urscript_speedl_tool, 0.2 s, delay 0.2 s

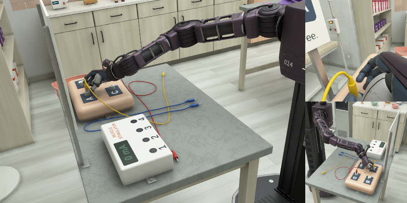R -302 492 1014, -71 61 -35, -52 -11 85, 13, tips 14 21 91, 14 57 91, 5 36 61, -8 33 52, -18 34 48. Base. Camera 582, -4 49 87, 100 9 0

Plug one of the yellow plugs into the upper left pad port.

speedl(in_tool([-0.013, -0.003, -0.135, 0.00, 0.00, 0.00]), a=5)
rq_move(215)
set_thumb([0.000, 0.000, 0.000])
set_index([0.000, 0.000, 0.000])
set_middle([0.000, -0.001, 0.005])
set_ring([-0.001, 0.007, 0.007])
set_little([0.000, 0.000, 0.000])
set_base([0.000, 0.000, 0.00])
